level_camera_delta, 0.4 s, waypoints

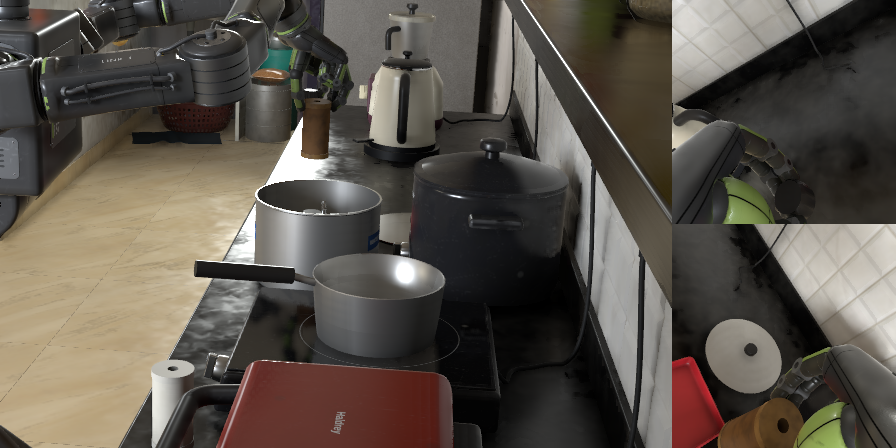R -14 373 1856, -1 100 -1, 89 1 45, 40, tips 16 17 124, 24 71 125, 7 72 125, -10 43 56, -22 42 51. L -33 433 2270, 0 100 0, -95 0 -30, 22, tips 14 -27 124, 24 -65 126, 6 -63 125, -10 -43 56, -22 -42 51. Base. Camera 635, 1 30 95, 100 -4 0

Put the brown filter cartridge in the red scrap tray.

R484531583500462499485t501521496i499491498m500491497r500500500l501499501 L499500500500500500485t502486497i498510497m500504499r500500500l500500500 B500500500
